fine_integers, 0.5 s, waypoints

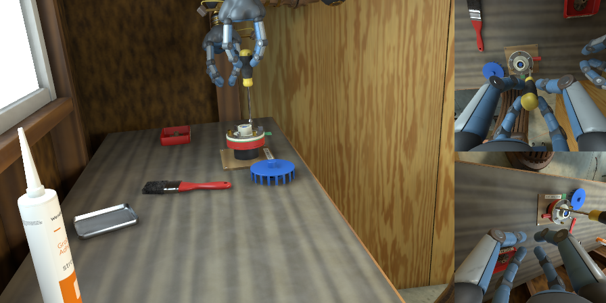R 632 -531 1145, 5 42 -90, 77 57 31, 30, tips 0 -25 179, 24 0 179, 0 25 179, -25 0 179. L 600 -352 1225, 0 0 -100, 56 -83 0, 39, tips 0 29 178, 29 0 178, 0 -29 178, -29 0 178. Base. Camera 863 868 1383, -14 -94 -32, -98 18 -9
63240,-53108,114489,-12557,-26533,-6234,2988,0,-2490,17878,2449,8,17881,39,2458,17902,-2485,-13,17856,59999,-35198,122451,-30020,-9190,41,3885,0,2919,17822,2864,-35,17844,50,-2927,17828,-2922,47,17813,0,0,0

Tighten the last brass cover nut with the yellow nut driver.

63228,-53120,114498,-12557,-26534,-6234,3005,0,-2431,17879,2411,8,17878,39,2421,17900,-2445,-13,17853,59997,-35192,122471,-22747,-21622,89,4135,0,3022,17875,3040,-52,17868,53,-2956,17834,-2958,43,17826,-3,12,3
